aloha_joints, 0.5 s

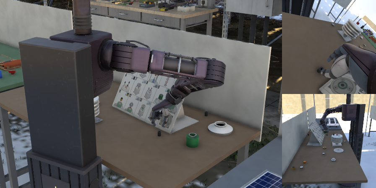R joints 71 63 -106 112 110 -50 -72, 321 -169 56, -10 -3 -99, -26 97 0, 15, tips 13 20 105, 12 59 105, 6 37 62, -8 34 55, -18 33 50. Torso joints 757. Base. Camera -1042 -859 791, 81 46 -36, 49 -87 -1
[1.235, 1.103, -1.842, 1.951, 1.919, -0.876, -1.253, 0.19, 0.013, 0.020, 0.105, 0.012, 0.059, 0.105, 0.006, 0.037, 0.062, -0.008, 0.034, 0.055, -0.018, 0.033, 0.050, 0.757, 0.000, 0.000, 0.000]

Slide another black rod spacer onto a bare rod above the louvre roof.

[1.188, 1.080, -1.842, 1.901, 1.918, -0.851, -1.295, 0.19, 0.012, 0.020, 0.105, 0.012, 0.059, 0.105, 0.005, 0.037, 0.062, -0.008, 0.034, 0.055, -0.018, 0.033, 0.049, 0.757, 0.000, 0.000, 0.000]
